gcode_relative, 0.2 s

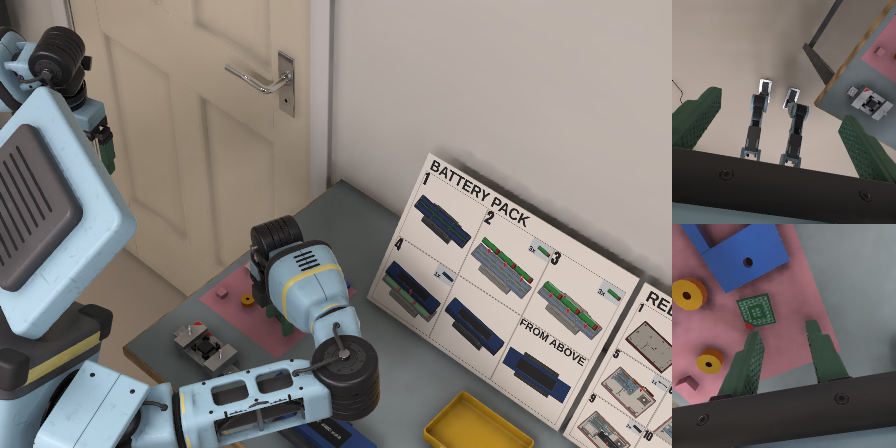R 497 -292 877, 0 0 -100, -50 -87 0, 40. L 466 60 1155, 0 0 -100, 0 -100 0, 110. Base. Camera -590 -871 2437, 63 27 -73, 42 -91 2

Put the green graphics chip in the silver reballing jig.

T1 G91 G1 X4.3 Y0.7 Z-0.2
